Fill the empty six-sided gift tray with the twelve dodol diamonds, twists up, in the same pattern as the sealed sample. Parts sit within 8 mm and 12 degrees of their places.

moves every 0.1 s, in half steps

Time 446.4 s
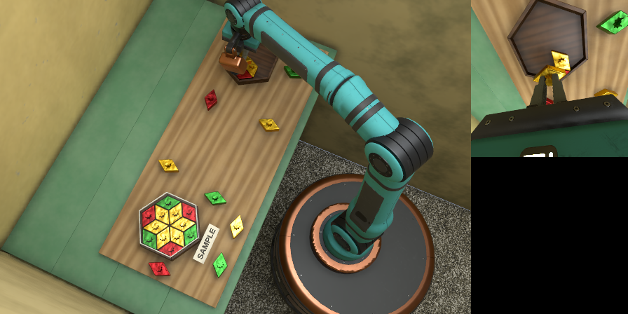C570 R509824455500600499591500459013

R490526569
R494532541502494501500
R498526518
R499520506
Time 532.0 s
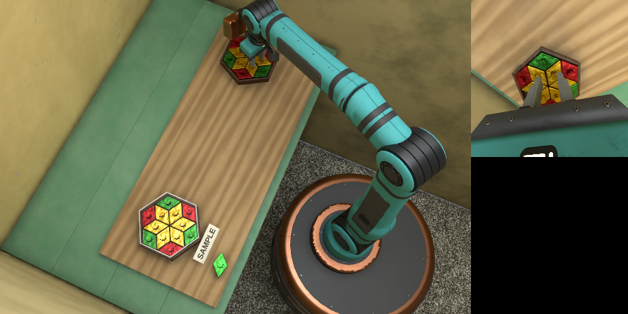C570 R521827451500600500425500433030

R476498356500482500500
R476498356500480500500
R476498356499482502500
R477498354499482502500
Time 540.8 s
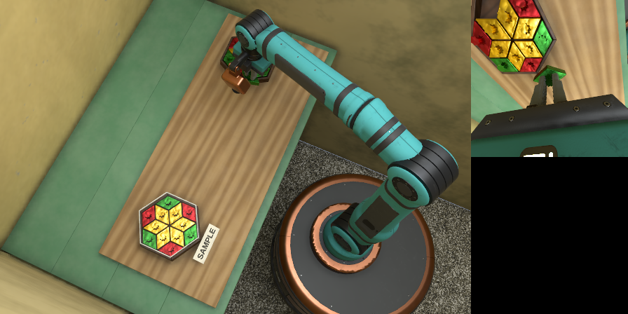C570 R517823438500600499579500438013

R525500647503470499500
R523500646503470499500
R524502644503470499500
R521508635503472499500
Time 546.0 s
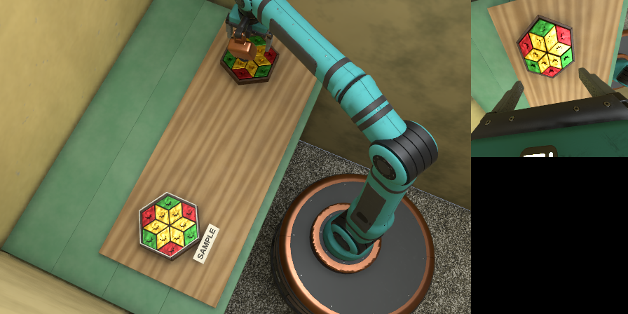C570 R514807454500600500593500462110

R491484473
hold
hold
hold
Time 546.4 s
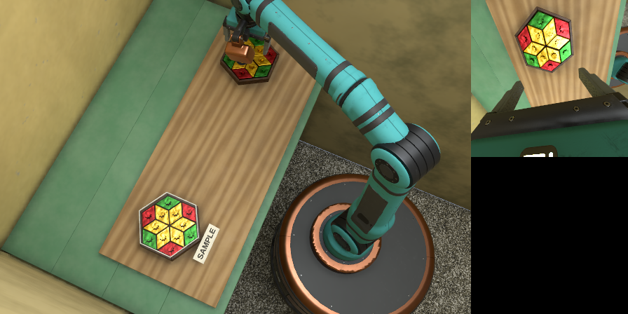C570 R512804450500600500593500462110

hold
hold
hold
hold
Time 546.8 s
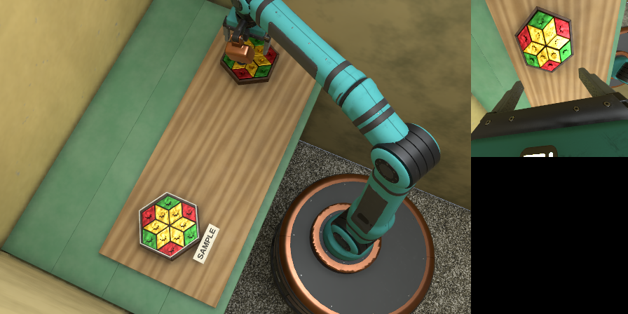C570 R512804450500600500593500462110

hold
hold
hold
hold
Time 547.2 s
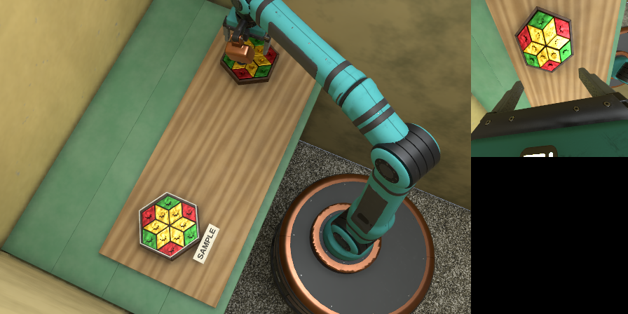C570 R512804450500600500593500462110

done
